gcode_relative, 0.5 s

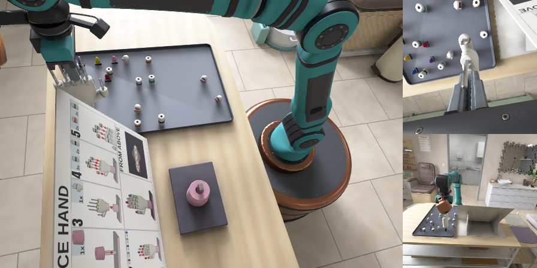R 833 -63 196, 0 0 -100, 4 100 0, 6. Camera 723 382 692, -23 -42 -88, -96 26 12

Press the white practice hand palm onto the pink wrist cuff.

G91 G1 X-66.2 Y35.0 Z30.0 A0.0 B0.2 C-15.1 S0.0
